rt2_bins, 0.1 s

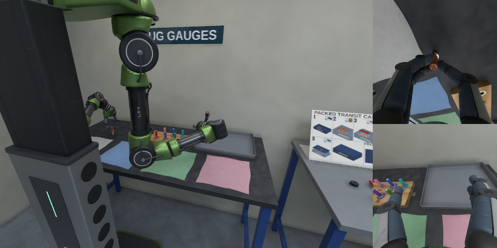R 457 -399 180, 93 7 -37, 8 -100 0, 126, tips 0 -75 146, 12 74 147, -12 74 147. L 498 300 74, 0 0 -100, 88 -48 0, 4, tips 0 12 144, 12 -9 146, -12 -8 146. Base. Camera -465 -545 577, 89 26 -38, 28 -96 1

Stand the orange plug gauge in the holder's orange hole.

0 128 128 128 128 128 128 0 128 128 128 128 128 128 128 128 128 128 128 140 128 128 128 255 128 128 128 128 128 128 128 128 128 128 128 128
